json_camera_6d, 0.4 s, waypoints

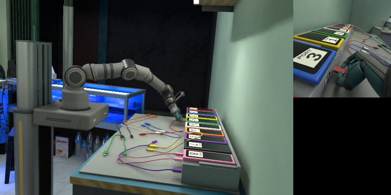R 196 133 1484, 53 85 0, -28 17 -95, 5, tips 14 27 90, 15 52 92, 6 38 53. Base. Camera 1250, 6 -98 -17
{"arm": {"position": [0.196, 0.133, 1.484], "rotation": [0.804, -0.499, -0.323, -0.277, 0.167, -0.946], "gripper": 0.005, "thumb": [0.014, 0.027, 0.090], "index": [0.015, 0.052, 0.092], "middle": [0.006, 0.038, 0.053]}, "base": [0.000, 0.000, 0.000]}

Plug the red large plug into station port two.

{"arm": {"position": [0.203, 0.135, 1.481], "rotation": [0.778, -0.485, -0.399, -0.345, 0.201, -0.917], "gripper": 0.000, "thumb": [0.018, 0.049, 0.077], "index": [0.020, 0.030, 0.078], "middle": [0.005, 0.038, 0.053]}, "base": [0.000, 0.000, 0.000]}
